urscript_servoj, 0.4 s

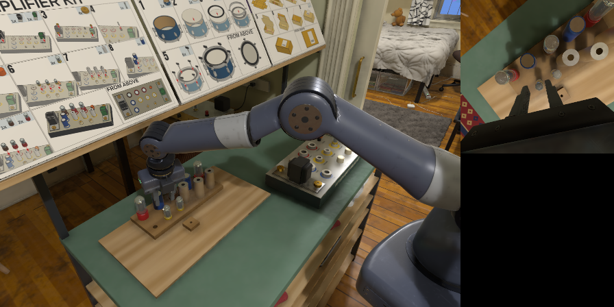R joints -41 71 33 -11 66 -133, 612 423 96, 25 -2 -97, -4 -100 1, 33. Torso joints 542. Base. Camera -27 611 647, 71 -46 -54, -56 -83 -2
servoj([-0.7098, 1.2392, 0.5755, -0.1925, 1.1544, -2.3251])
rq_move(178)
set_torso([0.542])
set_base([0.000, 0.000, 0.0000])

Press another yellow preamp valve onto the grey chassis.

servoj([-0.7049, 1.2357, 0.5841, -0.1900, 1.1485, -2.3249])
